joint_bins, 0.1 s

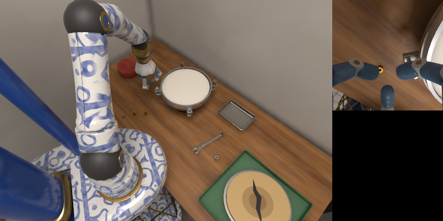R joints -70 36 -10 105 9 41 111, 276 404 905, 0 0 -100, 55 -84 0, 25, tips 0 -20 132, 18 10 133, -18 10 133. Torso joints 567. Base. Camera 191 -252 1642, 13 54 -83, 94 -33 -7

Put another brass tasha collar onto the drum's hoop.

125 126 132 140 126 117 122 44 128 128 128 128 128 128 128 128 128 128 128 128 128
